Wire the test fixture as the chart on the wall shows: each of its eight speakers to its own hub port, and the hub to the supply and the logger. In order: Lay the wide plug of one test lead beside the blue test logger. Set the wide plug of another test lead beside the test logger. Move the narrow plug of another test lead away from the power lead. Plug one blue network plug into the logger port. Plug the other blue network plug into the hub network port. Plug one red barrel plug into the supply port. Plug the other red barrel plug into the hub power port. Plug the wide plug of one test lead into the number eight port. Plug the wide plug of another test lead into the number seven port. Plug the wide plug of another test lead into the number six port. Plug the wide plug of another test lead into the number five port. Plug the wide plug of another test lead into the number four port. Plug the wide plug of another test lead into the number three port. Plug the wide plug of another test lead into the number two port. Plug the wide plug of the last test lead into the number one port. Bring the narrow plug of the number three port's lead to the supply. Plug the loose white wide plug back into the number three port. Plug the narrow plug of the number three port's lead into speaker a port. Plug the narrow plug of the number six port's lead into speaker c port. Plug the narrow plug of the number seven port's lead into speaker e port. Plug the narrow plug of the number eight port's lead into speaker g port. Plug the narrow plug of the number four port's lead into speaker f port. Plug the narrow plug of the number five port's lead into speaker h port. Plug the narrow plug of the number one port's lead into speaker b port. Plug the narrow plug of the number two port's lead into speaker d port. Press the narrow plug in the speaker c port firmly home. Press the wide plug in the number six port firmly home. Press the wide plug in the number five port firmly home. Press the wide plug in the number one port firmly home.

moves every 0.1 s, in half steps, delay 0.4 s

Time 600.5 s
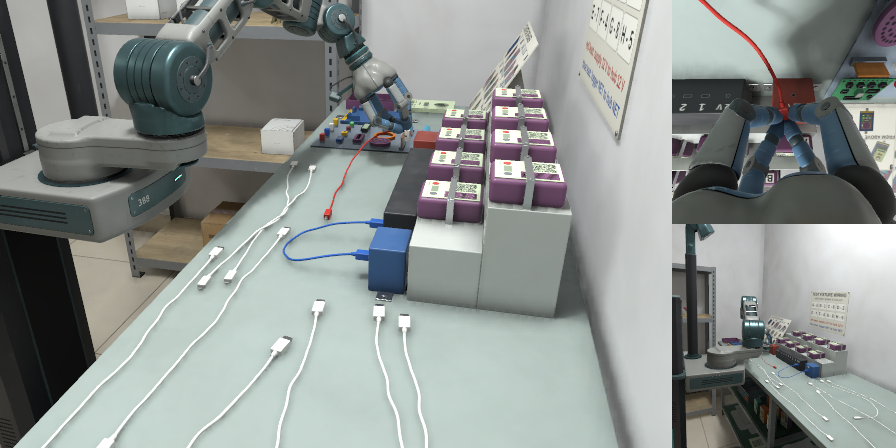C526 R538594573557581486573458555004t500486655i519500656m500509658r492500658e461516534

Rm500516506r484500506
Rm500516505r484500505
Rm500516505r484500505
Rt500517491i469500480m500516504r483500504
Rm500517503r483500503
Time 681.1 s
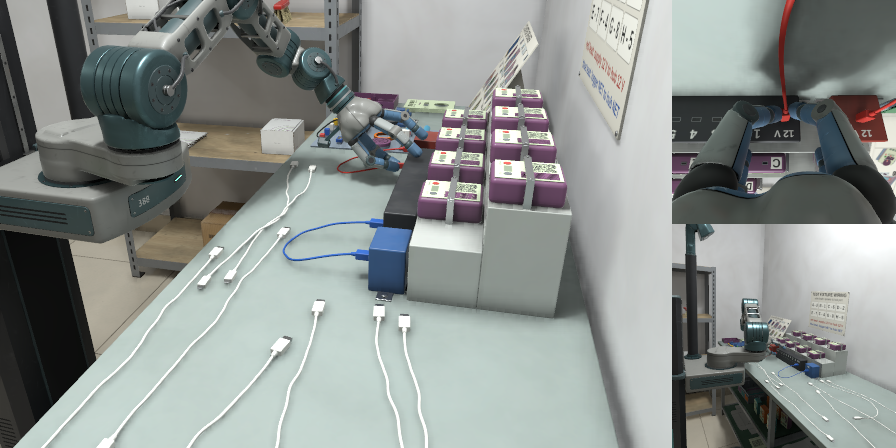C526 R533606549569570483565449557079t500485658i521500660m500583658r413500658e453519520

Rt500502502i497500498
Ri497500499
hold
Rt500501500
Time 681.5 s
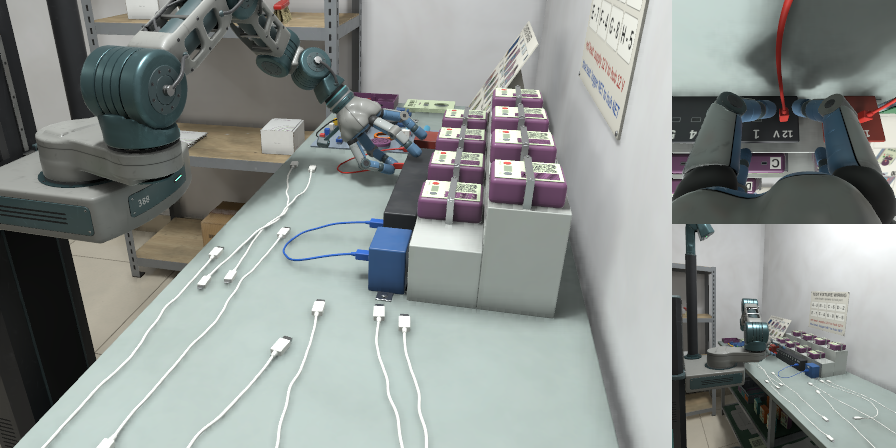C526 R533606549569570483565449557092t500472657i528500659m500583658r413500658e453519520

Ri499500500
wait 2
R500494500
R497488501499500502500
R495478502501500507500
R496470500503500515500
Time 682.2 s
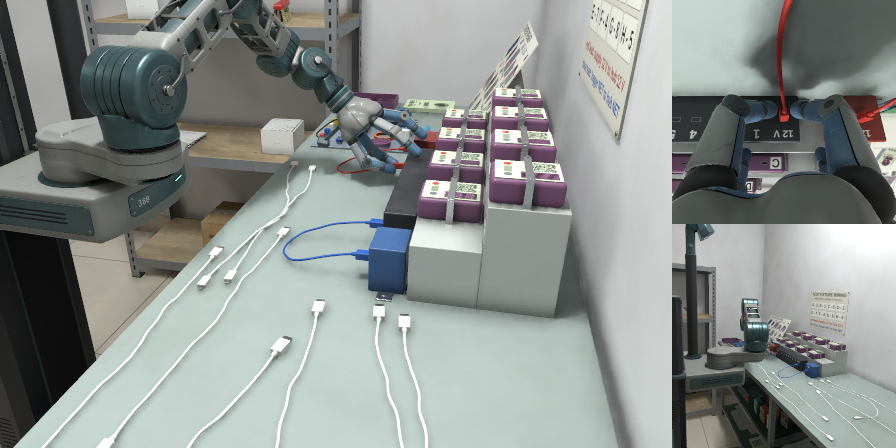C526 R533606549569570483565449557089t500475658i524500657m500583658r413500658e453519520

R501466498508502529500
R505466498510502541500
R510466498512500547500
R510470498512500547500
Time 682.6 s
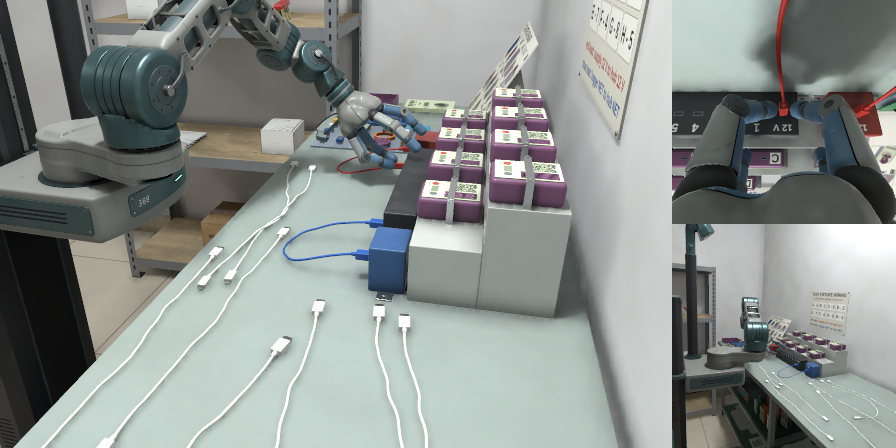C526 R532603550567573484567452557089t500475658i524500657m500583658r413500658e453517519

R507476499509500536500e537500481
R504484500506498523500
R503492499504498513500
R501498498502500505500
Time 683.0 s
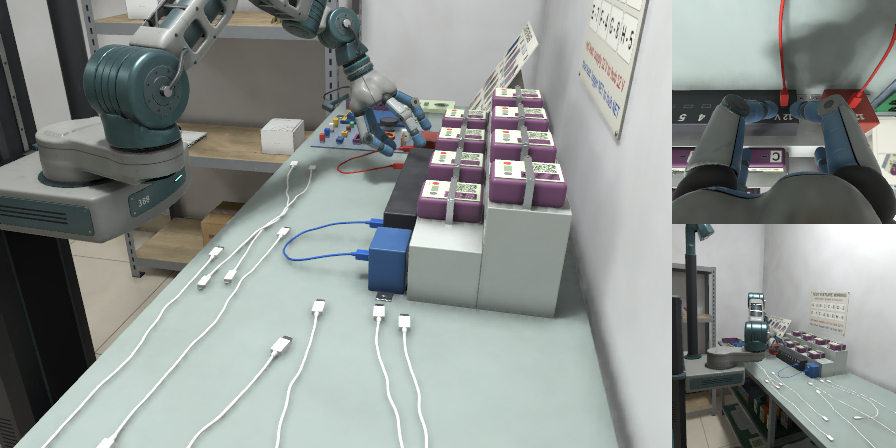C526 R533596549543590489579468553089t500475658i524500657m500583658r413500658e459510512

hold
hold
R497502501498500495500
R495504502497500487500
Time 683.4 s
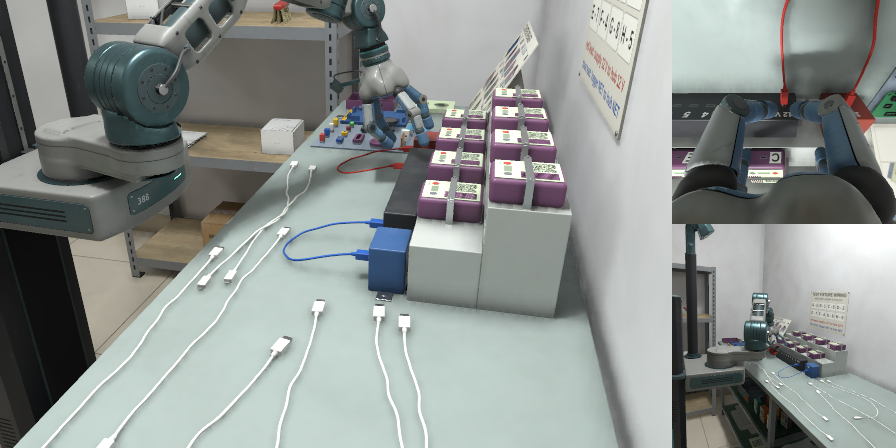C526 R533594549529596493583479552089t500475658i524500657m500583658r413500658e465510509

R489506503496500478500
R486510502493500470500
R483512503490500466500
R482512504490500463500
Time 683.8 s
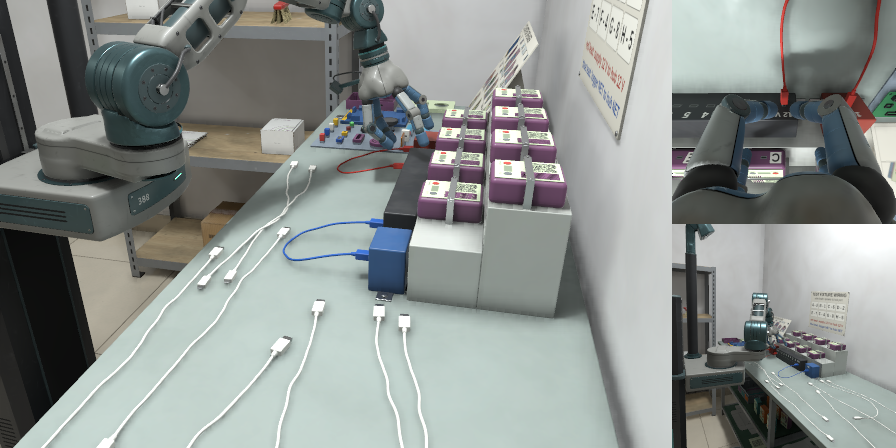C526 R533594549531595492582477552089t500475658i524500657m500583658r413500658e464510509

R482516504490500463500
R485520503492500467500
R492526503495500475500
R497532501495500484500
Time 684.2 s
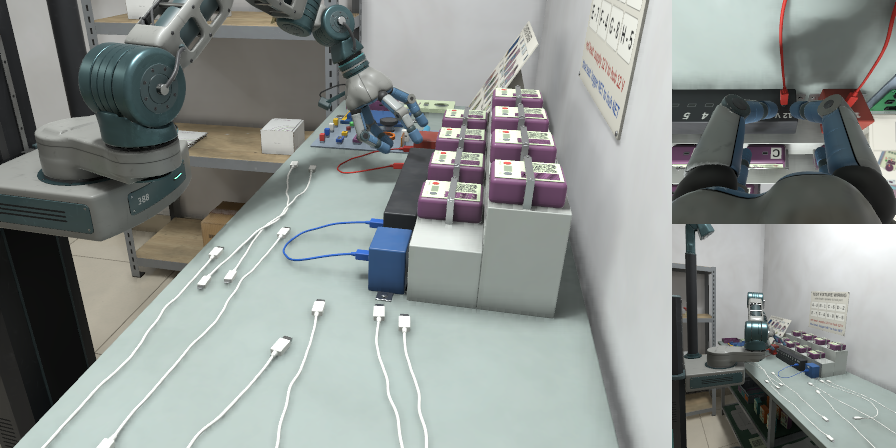C526 R531596550551585488575463554089t500475658i524500657m500583658r413500658e457509511

R501536498
R504532500499500497500
R504520500
R502512501
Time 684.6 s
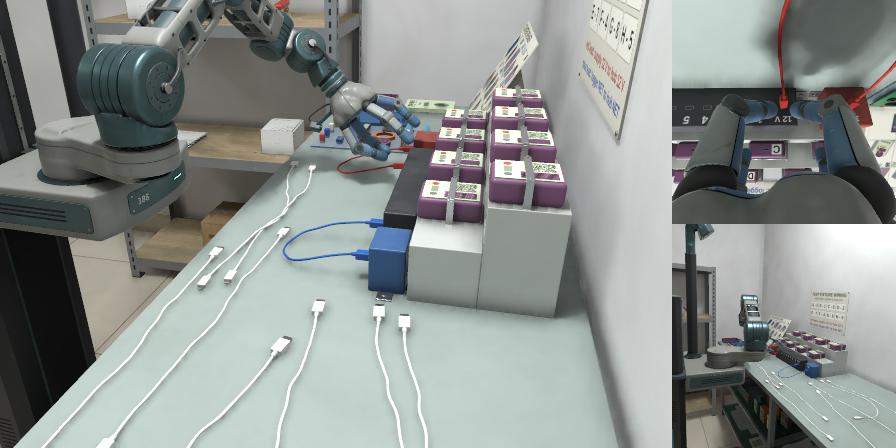C526 R529601550568571483566450557089t500475658i524500657m500583658r413500658e450515519

R500506500
hold
hold
hold
